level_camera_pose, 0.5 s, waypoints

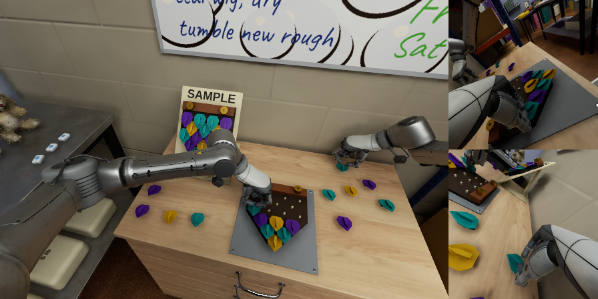R 444 605 553, -1 100 7, -85 -5 52, 4, tips 17 36 122, 18 66 124, 7 47 80, -11 44 71. L 92 596 372, -3 100 -7, -99 -1 16, 0, tips 18 -42 122, 19 -60 123, 7 -48 68, -11 -47 60. Base. Camera 636, 0 69 72, 100 0 0
R611651388499600507415495552004t500500500i500500500m500500500r500500500 L523649343497600493401499516000t500500500i500500500m500500500r500500500 B500500500

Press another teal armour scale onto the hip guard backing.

R611654388499600507415495552004r500500499 L523652343497600493401498516000t502477488i505522487
